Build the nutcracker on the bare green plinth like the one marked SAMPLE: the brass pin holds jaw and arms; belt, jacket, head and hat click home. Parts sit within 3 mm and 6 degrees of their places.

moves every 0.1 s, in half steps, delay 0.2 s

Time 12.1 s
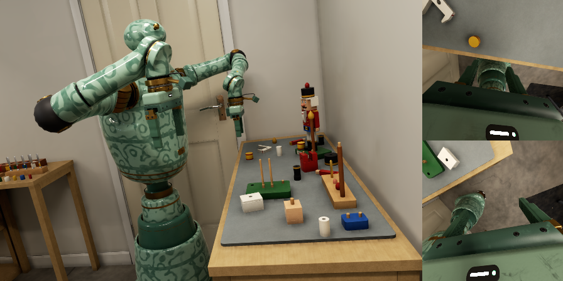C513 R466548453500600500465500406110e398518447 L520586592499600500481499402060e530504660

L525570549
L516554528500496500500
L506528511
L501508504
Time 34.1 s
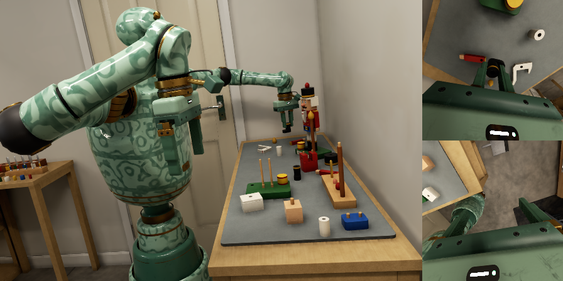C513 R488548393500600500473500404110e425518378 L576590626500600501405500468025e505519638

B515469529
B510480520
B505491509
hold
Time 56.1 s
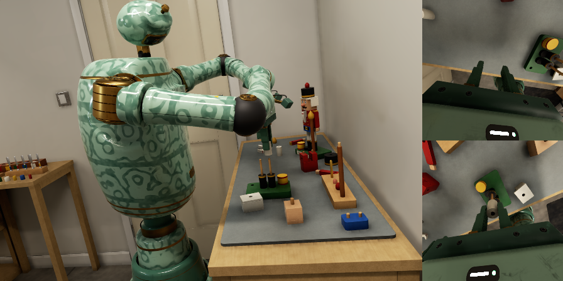C513 R534577500500600501457501410022e515535431 L535578550500600500481500402040e513505617

hold
R500504500500498500500
R500510500
R500514500
R500514500
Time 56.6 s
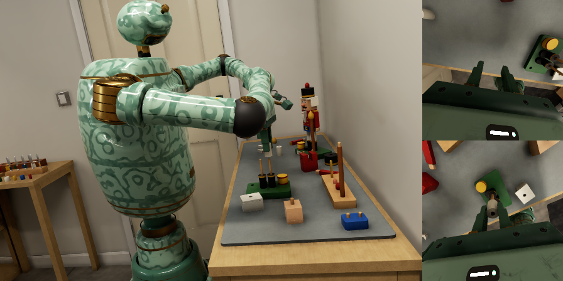C513 R534577500500600501458501409022e515536431 L535578550500600500481500402040e513505617

R498518500
R498522500
R500532500
R500538500e489536506
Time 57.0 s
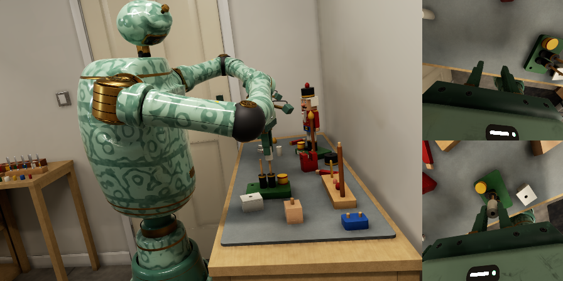C513 R534581500500600501458501409022e514539431 L535578550500600500481500402040e513505617

R498540500e487538506
R498538500500500500500e486532504
R498530500e490524503
R498520500
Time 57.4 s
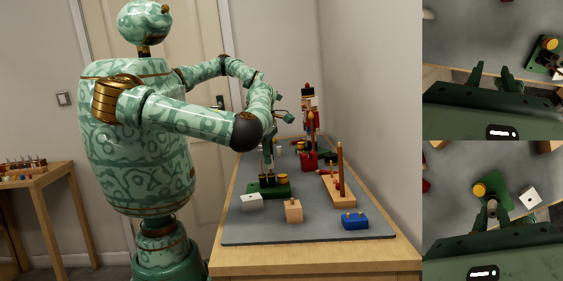C513 R534589500500600501458501409022e511546432 L535578550500600500481500402040e513505617

R498510500
hold
hold
R500500500500500500516
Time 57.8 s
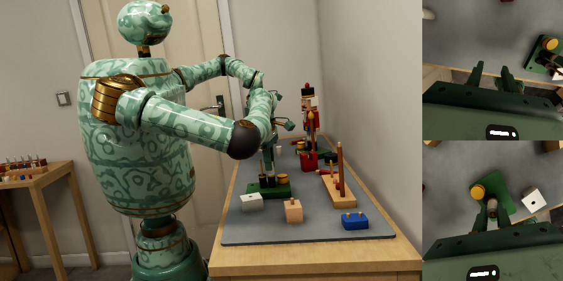C513 R534593500500600501458501409022e511548432 L535578550500600500481500402040e513505617

hold
hold
hold
R498496498 L501500504500500500510
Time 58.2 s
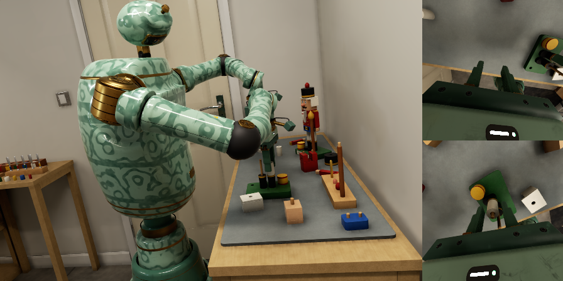C513 R534593500500600501458501409038e511548432 L535578550500600500481500402040e513505617

R498478498 L511506521
R500458500 L522514543
R500444502 L534524570500498500500
R499442496 L542530589
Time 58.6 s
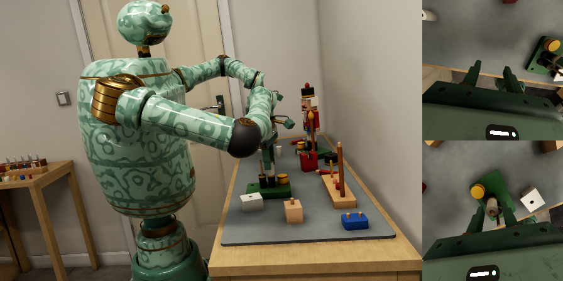C513 R534589500500600501458501409038e512545432 L538580555500600500481500402050e510507620

R493452465e505468465 L547532599500498500500
R489468429e493482432 L549532598
R485484403e480492410 L549532598502496498500
R483492391e469498401 L549534598
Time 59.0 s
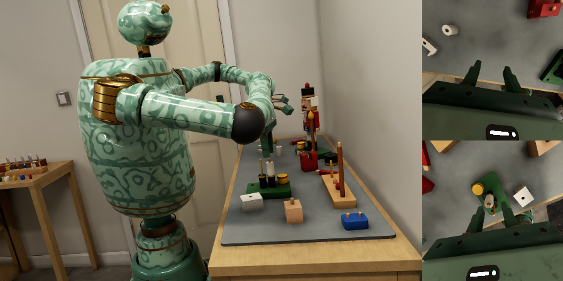C513 R533579493500600501458501409038e513538424 L548587575499600499482499402050e501512627

R481498388e456504399 L549536596
R481500388498500502500e449502402 L546538589502498500500
R481500390e443500409 L533538564
R482502395e440502415 L519536538
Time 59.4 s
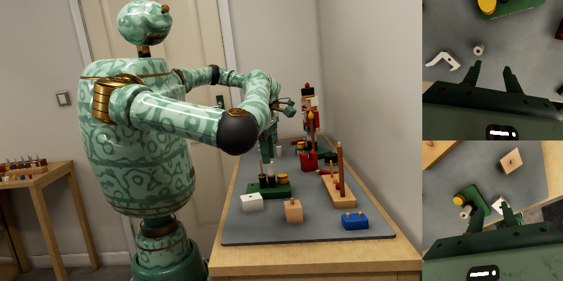C513 R529578470500600501458501409038e504538403 L558595595499600500484500401050e499515628

R487502415 L508522515
R490500439
R494500469 L502498500
hold
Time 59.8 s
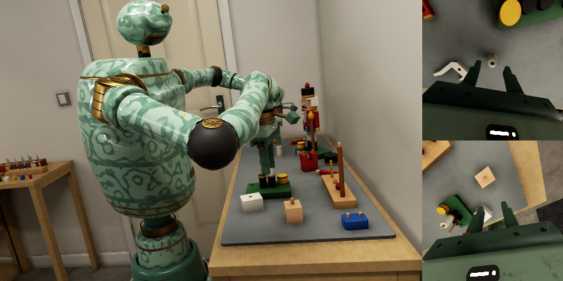C513 R527578452500600501458501409038e494538389 L561600600499600501485500401050e500517627

hold
hold
L498516498
L498532498
